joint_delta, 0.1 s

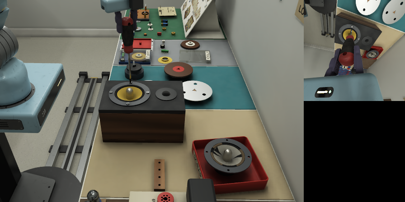R joints 9 12 7 106 -22 74 38, 483 -17 312, -1 1 -100, 86 51 -1, 31. Torso joints 522. Base. Camera 570 -805 641, -3 80 -60, 100 4 -1

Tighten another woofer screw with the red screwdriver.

R531507531507513484530469 B500500500
